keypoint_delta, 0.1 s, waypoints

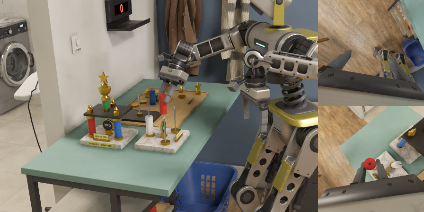R -12 580 1702, -43 82 -37, -65 0 76, 29. L 274 563 1386, 0 100 0, -26 0 96, 110. Base. Camera 793, -2 34 94, 100 5 0

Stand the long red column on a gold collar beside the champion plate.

R500510500494500507506500493 L501500499 B500500500
